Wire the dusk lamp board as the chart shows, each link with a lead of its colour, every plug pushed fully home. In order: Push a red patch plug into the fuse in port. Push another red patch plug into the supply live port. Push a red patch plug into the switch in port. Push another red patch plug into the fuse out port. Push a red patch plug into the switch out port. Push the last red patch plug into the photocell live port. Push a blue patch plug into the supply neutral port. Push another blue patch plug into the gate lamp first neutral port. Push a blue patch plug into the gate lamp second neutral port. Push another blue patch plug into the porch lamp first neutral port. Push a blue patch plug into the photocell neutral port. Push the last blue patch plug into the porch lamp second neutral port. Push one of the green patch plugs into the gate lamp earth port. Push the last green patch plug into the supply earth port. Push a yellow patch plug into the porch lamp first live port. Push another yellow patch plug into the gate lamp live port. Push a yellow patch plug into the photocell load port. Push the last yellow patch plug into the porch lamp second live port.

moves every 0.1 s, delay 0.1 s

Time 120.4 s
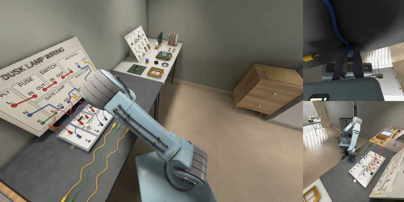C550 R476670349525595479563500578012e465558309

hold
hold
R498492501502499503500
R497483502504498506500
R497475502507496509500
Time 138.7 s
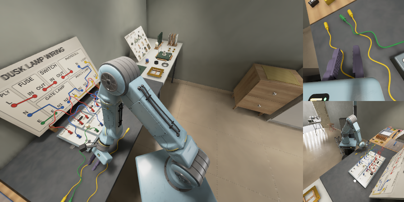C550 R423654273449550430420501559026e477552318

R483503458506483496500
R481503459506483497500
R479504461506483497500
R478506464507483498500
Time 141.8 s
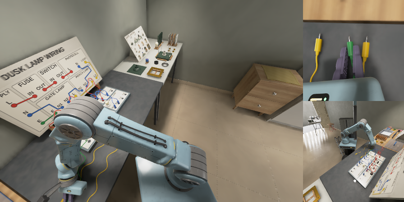C550 R405668239493566426401501511012e452567290

R500482501507500499500
R500475501512499499500
R500473503516498498500
R500471505518497498500
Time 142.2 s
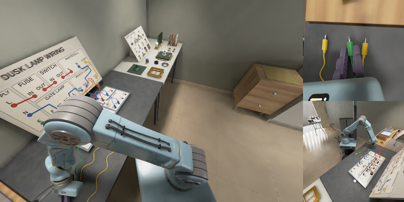C550 R406660240494576435400500509012e457559284

R500471507518497499500
R499470510518498499500
R500471512518498499500
R500471515519497499500
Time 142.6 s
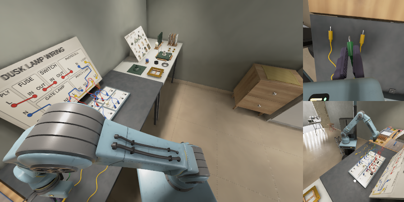C550 R405647243497590457400500506011e466547269

R500472517518497499500
R500474521518498499500
R500475525518498499500
R500478529518497499500
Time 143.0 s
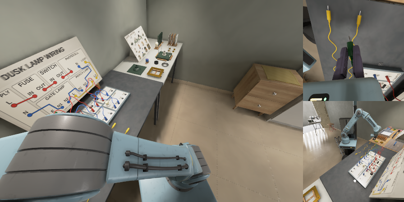C550 R406635251499599483400500502011e473541260

R500480532519497500500
R501483535519497500500
R501486538518497500500
R501490541518497501500
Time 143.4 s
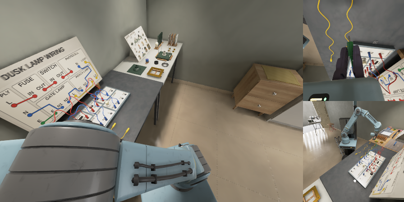C550 R406627266499599510400500497011e478538256

R501494543518496501500
R501499546518496501500
R501506548518496501500
R501516547517496501500
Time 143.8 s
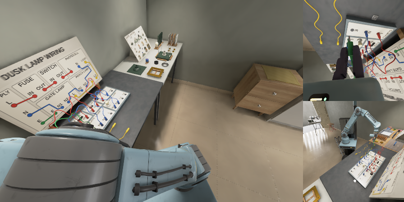C550 R406625285496593536400499491011e478538254

R501525545517496502500e483517486
R501534537516496502500
R501540527514496502500
R500541517512496502500
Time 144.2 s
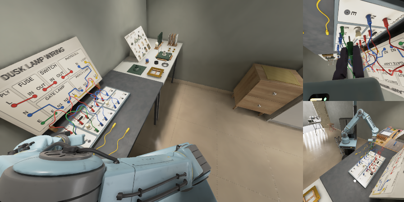C550 R406637303491582557401499485011e472545249

R500536509509497502500
R501528504505498501500
R501521502503499500500
R500512500501500500500
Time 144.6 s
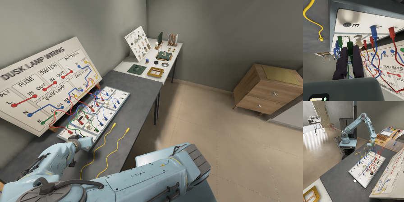C550 R406651307486575565402499481011e463558239

hold
hold
hold
R500503501
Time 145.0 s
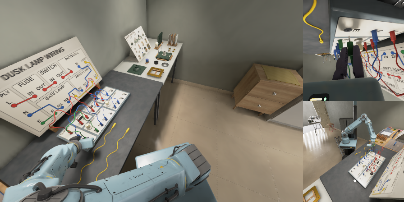C550 R406653307486574565402499481011e462560238

R501506501499500500500
R500507500
R500507500
R500507500
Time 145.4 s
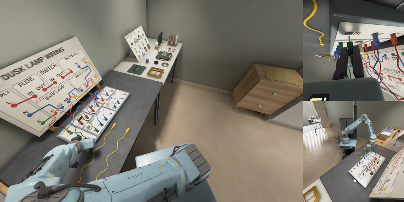C550 R406655307486575565402499481011e461561238

R500507500
hold
R500503500
hold
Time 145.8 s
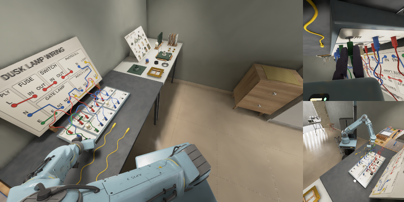C550 R406657307486575565402499481011e460563238

hold
R500507500
R500513500
R500514500
R500514500
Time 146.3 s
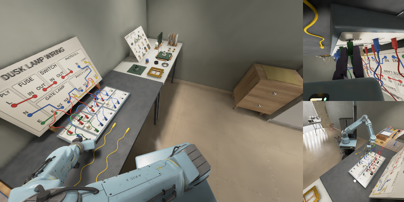C550 R406659307486575565402499481011e459565237

R500511500
hold
hold
R500507500499500500500
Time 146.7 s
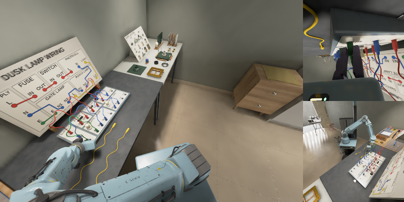C550 R405660307486574566402499481011e458566236

R500502500500500500515
R499501500
hold
hold
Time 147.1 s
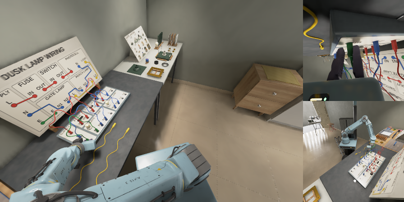C550 R406660307486574566402499481025e459566236

R500499499
R498495496
R499489492
R508483490497503500500
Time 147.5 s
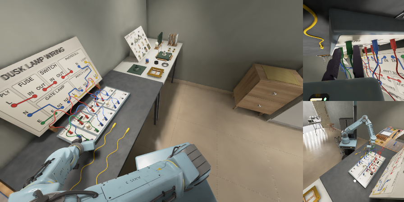C550 R405658305486574566402499481027e459566236

R521481492495507499500
R533485502493510499500
R539492511491512499500
R540498520490513499500
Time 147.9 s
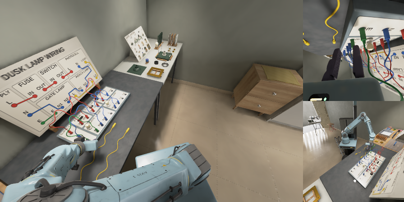C550 R416651305494579561400498493027e465555239

R536502526490512500500
R531505532490512500500
R525507536491513500500
R517510538491513501500
